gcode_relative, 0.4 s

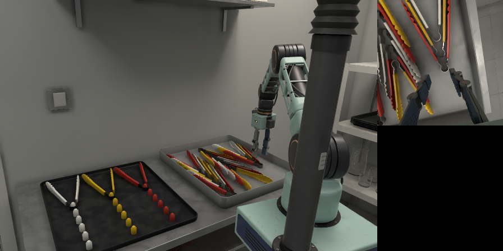R 587 -258 89, 0 1 -100, 19 -98 0, 50. Base. Camera -447 525 614, 88 -36 -31, -37 -93 3

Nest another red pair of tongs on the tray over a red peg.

G91 G1 X1.0 Y-10.4 Z-9.6
